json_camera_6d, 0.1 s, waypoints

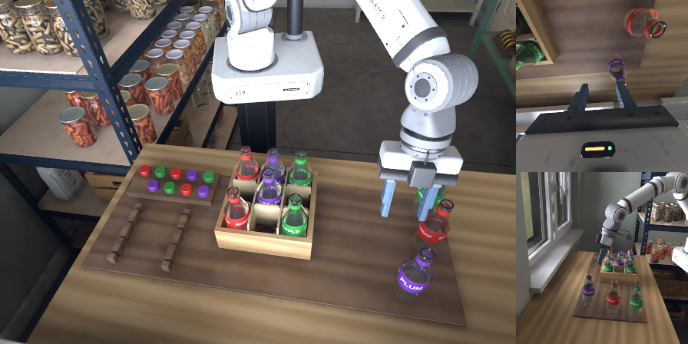R 251 66 587, 1 84 54, 98 10 -17, 50. Camera 702, -5 -68 -73
{"arm": {"position": [0.251, 0.066, 0.587], "rotation": [0.193, -0.531, 0.825, 0.981, 0.100, -0.165], "gripper": 0.050}}

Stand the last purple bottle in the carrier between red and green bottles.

{"arm": {"position": [0.287, 0.107, 0.566], "rotation": [0.193, -0.522, 0.831, 0.981, 0.096, -0.167], "gripper": 0.050}}
